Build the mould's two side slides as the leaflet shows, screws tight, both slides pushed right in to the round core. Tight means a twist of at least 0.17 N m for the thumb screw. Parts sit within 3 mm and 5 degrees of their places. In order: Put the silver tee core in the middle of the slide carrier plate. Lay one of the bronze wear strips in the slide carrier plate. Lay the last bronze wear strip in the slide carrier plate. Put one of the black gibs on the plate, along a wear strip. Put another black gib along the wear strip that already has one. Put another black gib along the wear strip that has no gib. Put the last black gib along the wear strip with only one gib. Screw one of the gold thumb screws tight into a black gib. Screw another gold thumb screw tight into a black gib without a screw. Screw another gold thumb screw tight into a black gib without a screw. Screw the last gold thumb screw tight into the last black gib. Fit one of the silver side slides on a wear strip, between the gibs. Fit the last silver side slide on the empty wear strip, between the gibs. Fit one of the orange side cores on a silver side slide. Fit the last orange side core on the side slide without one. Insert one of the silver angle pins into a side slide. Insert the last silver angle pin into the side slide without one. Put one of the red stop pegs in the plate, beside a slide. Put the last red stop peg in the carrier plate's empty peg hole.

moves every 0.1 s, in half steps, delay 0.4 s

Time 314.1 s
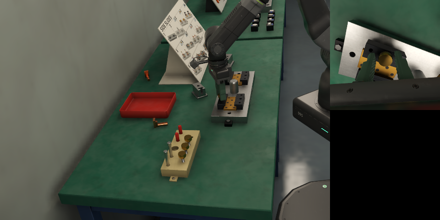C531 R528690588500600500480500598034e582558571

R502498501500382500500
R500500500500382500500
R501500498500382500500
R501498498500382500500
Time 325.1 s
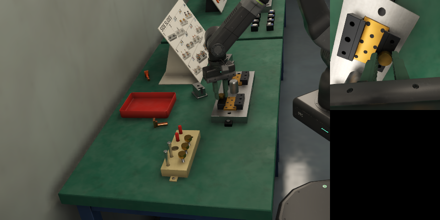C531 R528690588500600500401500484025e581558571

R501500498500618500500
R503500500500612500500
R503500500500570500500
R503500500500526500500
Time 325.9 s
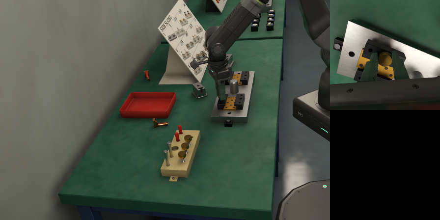C531 R528690588500600500478500598024e582558571

hold
hold
hold
R501488498
R501476498
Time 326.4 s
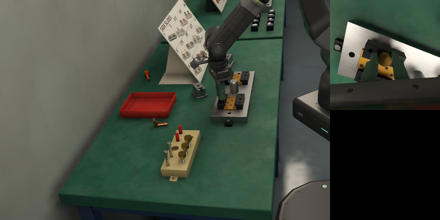C531 R528690588500600500479500598030e582558571

R501464496500498500500
R497454490500492500503
R490450474500476500500
R477452454500458500500
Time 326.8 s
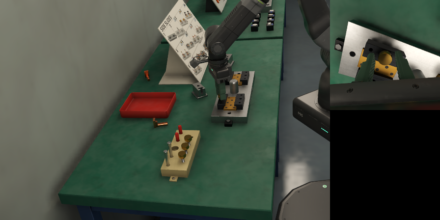C531 R528688588500600500479500598036e582557571

R463460430500438500500
R452468412500422500500
R447478402500410500500
R445486398500406500500
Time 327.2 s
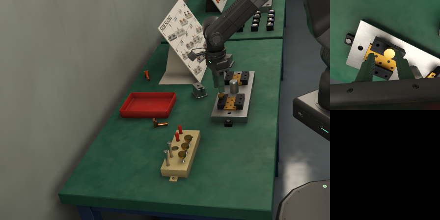C531 R526678584500600500467500594036e589554570

R445494396500406500500
R443500394500404500500
R445508396498404499500
R448516401498410499500
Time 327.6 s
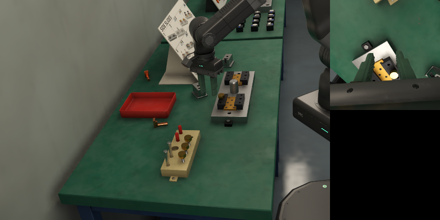C531 R515672565500600500419500558039e588555563

R454526416499422502500
R463534433499436502500
R478540457499458502500
R487544477499478502500
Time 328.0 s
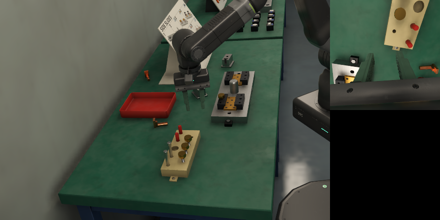C531 R502673542501600501401501490039e579561553

R496534492
R500522497
R503510500
hold
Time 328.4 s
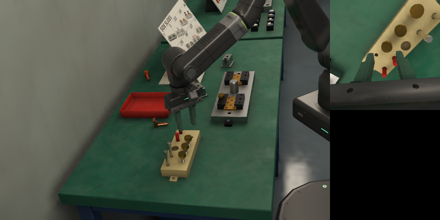C531 R494681530500600501413500451039e570568544

hold
hold
hold
R500500503
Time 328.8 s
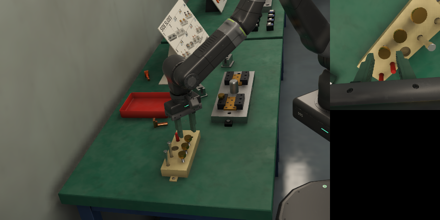C531 R494686529500600500414500449039e567571542

hold
R502498501
hold
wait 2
R503508502498498499500
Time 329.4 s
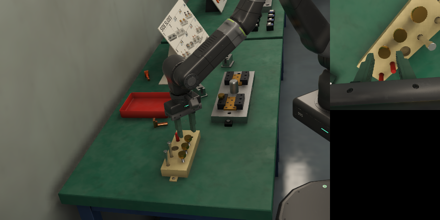C531 R494686529500600500414500450039e567571543

R504518501
R504522501
R503520500
R502516501
R502512501
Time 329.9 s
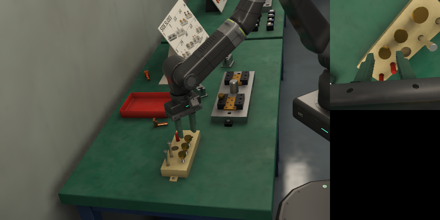C531 R494687529500600500414500449039e566571543

hold
hold
R502498501500500500462
hold
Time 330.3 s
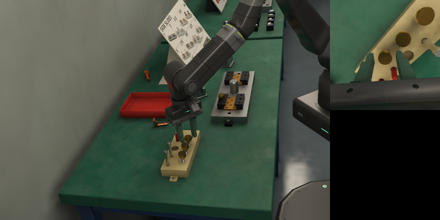C531 R494691529500600500414500449039e564573542

hold
hold
hold
hold
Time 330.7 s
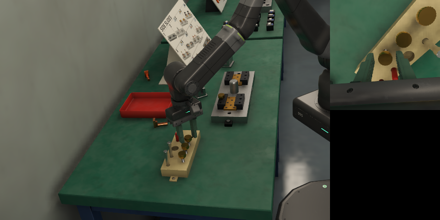C531 R494692529500600500414500449037e564574542

R503488500
R503478500
R502470501
R502468504
R505460509500494500500
R512454520500482500500
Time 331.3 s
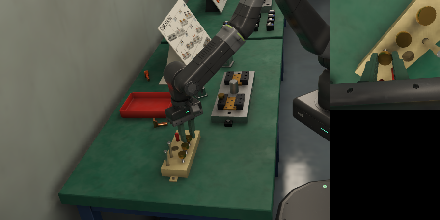C531 R494691529500600500414500449024e564573542

R527454544500460500500
R539456566500438500500
R552462586500420500500
R560468598501408498500
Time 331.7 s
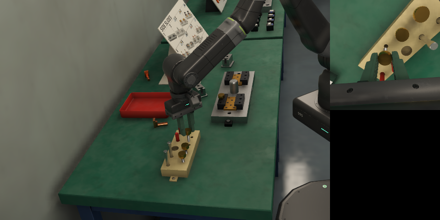C531 R494684530500600500415500447024e568570544

R565476605501400498500
R565480605500398500500
R565484605500398500500
R565486605503400500500
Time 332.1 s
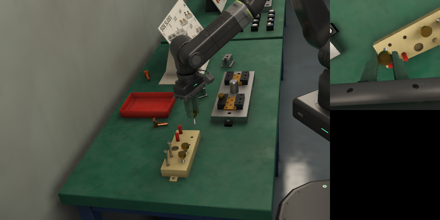C531 R502675543500600499445499416024e577562552

R565490605503400500500
R565492605501398498500
R565494605501398498500
R565496605500398500500
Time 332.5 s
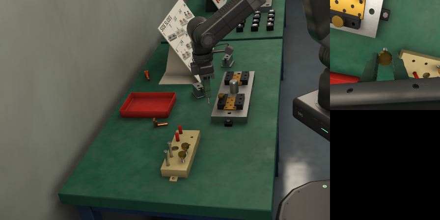C531 R517671566500600499518499402024e589554563

R565498605500398500500
R564500606502400501500
R564506606503400500500
R564512603503400500500
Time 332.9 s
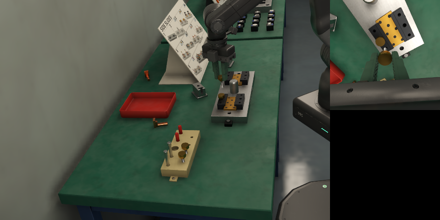C531 R531669588500600500581499442024e599551571

R557520593503408500500
R549528580500422500500
R535536556501446498500
R521540534503468500500
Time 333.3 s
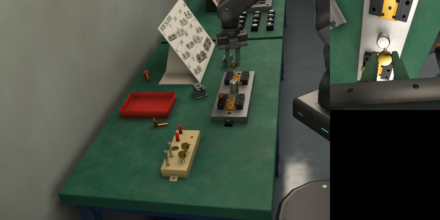C531 R545669611500600500599500514024e605549577

R509534515502484501500
R503524502500494500500
hold
R501502498
